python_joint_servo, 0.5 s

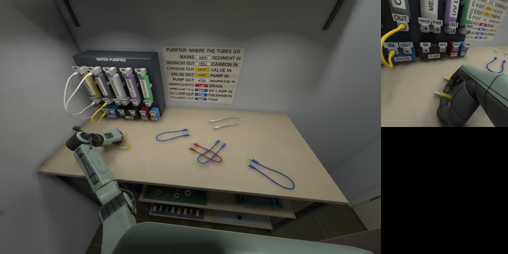R joints 41 42 73 -36 -87 91, 572 -583 -3, 37 -30 -88, -64 -77 0, 1, tips 23 40 128, 25 67 130, 8 54 77, -13 50 68. Torso joints 440. Base. Head -84 43. Camera 38 -82 626, 7 -73 -68, -100 -10 0
arm.servo_j([0.713, 0.735, 1.277, -0.634, -1.518, 1.584])
arm.gripper.move(0.001)
arm.move_thumb(0.023, 0.040, 0.128)
arm.move_index(0.025, 0.067, 0.130)
arm.move_middle(0.008, 0.054, 0.077)
arm.move_ring(-0.013, 0.050, 0.068)
torso.move(0.440)
base.move(0.000, 0.000, 0.000)
head.move(-1.472, 0.749)

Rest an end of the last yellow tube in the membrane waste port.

arm.servo_j([0.738, 0.787, 1.360, -0.614, -1.632, 1.585])
arm.gripper.move(0.000)
arm.move_thumb(0.024, 0.058, 0.119)
arm.move_index(0.028, 0.051, 0.121)
arm.move_middle(0.008, 0.055, 0.074)
arm.move_ring(-0.013, 0.052, 0.065)
